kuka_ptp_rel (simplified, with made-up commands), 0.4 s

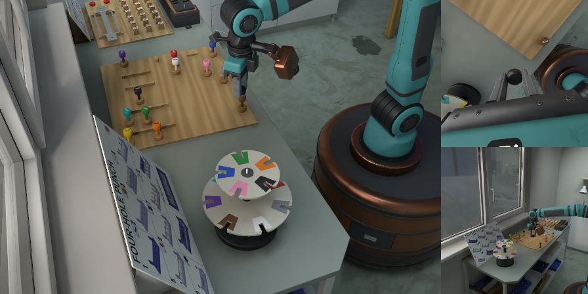R joints -2 1 103 0 76 -133, 659 19 169, 0 -1 -100, -71 -70 1, 30. Camera 1050 970 956, -23 -68 -70, -94 35 -2

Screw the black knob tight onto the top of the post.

PTP_REL {A1 -9.47, A2 4.49, A3 -9.38, A4 -0.40, A5 4.84, A6 -12.94}
GRIP(0.0)
